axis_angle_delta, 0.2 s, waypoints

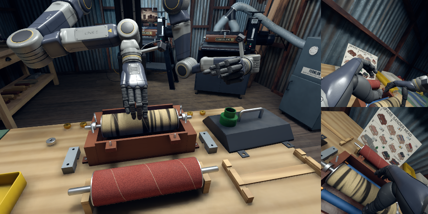R 451 10 135, 0 0 -100, 100 3 0, 94, tips 15 -8 124, 21 101 126, 4 101 125, -12 101 122, -28 101 104. L 450 234 240, 0 -98 -21, -93 8 -37, 45, tips 15 -17 124, 23 -77 125, 6 -77 125, -10 -40 66, -21 -39 59. Base. Camera 931 -14 397, -86 16 -48, 18 98 0

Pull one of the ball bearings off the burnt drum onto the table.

right position: 0.0 0.0 -1.5; gripper: 9.4; thumb: 0.0 0.1 0.0; index: 0.0 0.1 0.0; middle: 0.0 0.0 0.0; ring: 0.0 0.0 0.0; little: 0.0 0.0 0.0
left position: 0.0 0.0 0.0; gripper: 4.5; thumb: 0.0 0.0 0.0; index: 0.0 0.0 0.0; middle: 0.0 0.0 0.0; ring: 0.0 0.0 0.0; little: 0.0 0.0 0.0
base: 0.0 0.0 0.0
